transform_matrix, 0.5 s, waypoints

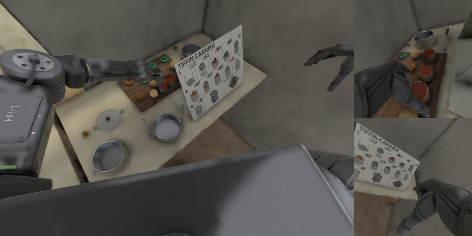R 322 -467 336, 0 0 -100, 100 0 0, 81, tips 13 -11 103, 18 89 104, 3 90 105, -11 90 102, -24 88 86. L 615 -19 75, -6 -31 -95, -98 18 0, 60, tips 13 10 103, 13 -89 104, 5 -36 66, -8 -34 55, -18 -33 50. Base. Camera 115 -13 614, 45 -8 -89, -17 -98 0
right matrix: 0.000 1.000 -0.002 0.322 1.000 0.000 0.002 -0.467 0.002 -0.002 -1.000 0.336; gripper: 0.081; thumb: 0.013 -0.011 0.103; index: 0.018 0.089 0.104; middle: 0.003 0.090 0.105; ring: -0.011 0.090 0.102; little: -0.024 0.088 0.086
left matrix: -0.170 -0.984 -0.060 0.615 -0.934 0.180 -0.309 -0.019 0.315 0.003 -0.949 0.075; gripper: 0.060; thumb: 0.013 0.010 0.103; index: 0.013 -0.089 0.104; middle: 0.005 -0.036 0.066; ring: -0.008 -0.034 0.055; little: -0.018 -0.033 0.050
base: 0.000 0.000 0.000

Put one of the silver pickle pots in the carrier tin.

right matrix: 0.000 1.000 -0.002 0.322 1.000 0.000 0.001 -0.467 0.001 -0.002 -1.000 0.336
left matrix: -0.167 -0.985 -0.053 0.615 -0.939 0.175 -0.296 -0.019 0.301 0.001 -0.954 0.067; gripper: 0.048; thumb: 0.013 0.001 0.104; index: 0.012 -0.079 0.105; middle: 0.005 -0.036 0.062; ring: -0.009 -0.033 0.056; little: -0.018 -0.033 0.049
